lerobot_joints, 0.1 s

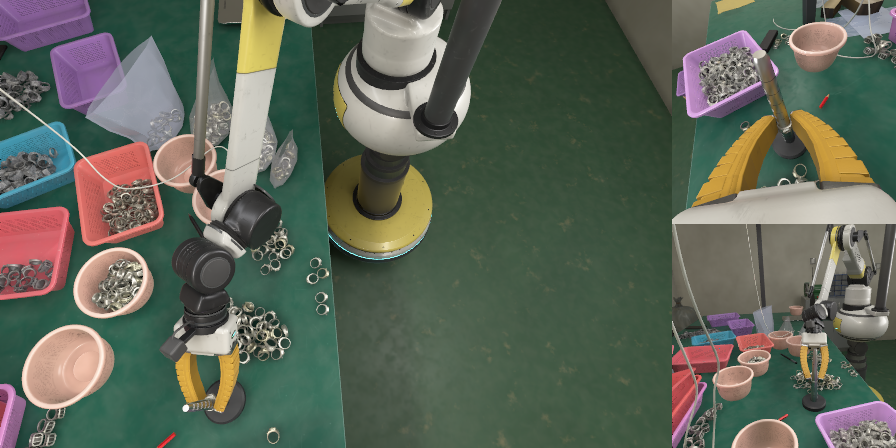R joints -52 61 149 30 48 -40, 440 670 94, 13 75 -65, 99 -17 0, 20. Torso joints 139. Camera 220 650 784, -3 -40 -92, -100 9 0
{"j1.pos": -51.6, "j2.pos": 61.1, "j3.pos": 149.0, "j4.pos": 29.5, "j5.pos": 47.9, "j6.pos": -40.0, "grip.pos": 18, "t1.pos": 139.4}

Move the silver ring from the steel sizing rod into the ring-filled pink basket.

{"j1.pos": -51.6, "j2.pos": 60.7, "j3.pos": 148.6, "j4.pos": 29.6, "j5.pos": 47.7, "j6.pos": -40.1, "grip.pos": 15, "t1.pos": 139.4}
